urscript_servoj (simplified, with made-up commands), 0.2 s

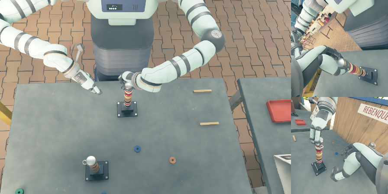R joints 64 75 -54 123 102 -53 57, 434 -121 273, -23 41 -88, 88 48 0, 28, tips 13 11 90, 13 67 92, 5 37 63. L joints 90 39 -74 85 153 -90 -46, 432 6 260, 0 0 -100, 67 74 0, 28, tips 19 -20 104, 20 -60 105, 4 -60 105. Torso joints 265. Base. Camera 900 -55 1142, -42 13 -90, 9 99 10
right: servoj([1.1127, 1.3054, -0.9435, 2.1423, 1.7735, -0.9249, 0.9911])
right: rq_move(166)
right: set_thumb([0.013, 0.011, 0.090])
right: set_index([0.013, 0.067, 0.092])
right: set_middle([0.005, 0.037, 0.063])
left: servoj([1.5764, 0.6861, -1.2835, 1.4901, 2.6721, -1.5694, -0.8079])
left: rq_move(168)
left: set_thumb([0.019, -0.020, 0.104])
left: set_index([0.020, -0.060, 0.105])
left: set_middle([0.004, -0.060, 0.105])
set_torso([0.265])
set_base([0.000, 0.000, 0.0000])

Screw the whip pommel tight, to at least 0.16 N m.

right: servoj([1.1125, 1.3049, -0.9435, 2.1408, 1.7744, -0.9248, 0.9894])
right: rq_move(164)
right: set_thumb([0.012, 0.011, 0.090])
right: set_middle([0.005, 0.037, 0.062])
left: servoj([1.5755, 0.6860, -1.2838, 1.4874, 2.6697, -1.5646, -0.8050])
left: rq_move(211)
left: set_thumb([0.017, -0.022, 0.104])
left: set_index([0.019, -0.059, 0.105])
left: set_middle([0.004, -0.059, 0.105])
set_base([0.000, 0.000, -0.0001])
